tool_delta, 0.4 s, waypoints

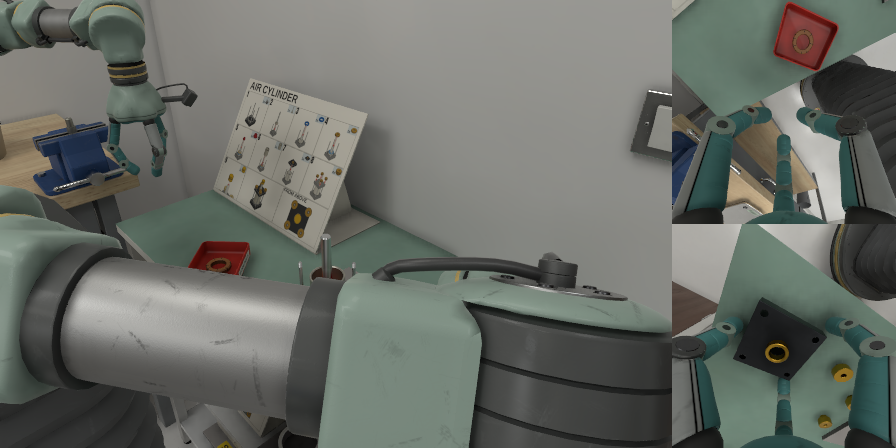R 134 551 378, -1 100 0, -67 0 75, 102, tips 0 -59 147, 51 30 147, -51 29 147. L -346 347 822, 0 100 -1, 70 0 -71, 34, tips 0 25 146, 21 -13 147, -22 -13 147. Base. Camera 566, -1 50 86, 100 3 0

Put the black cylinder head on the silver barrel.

R500500500500500500488t500508500i496497500m504498500 L500500500t500500501i500500500m500500500 B500500500
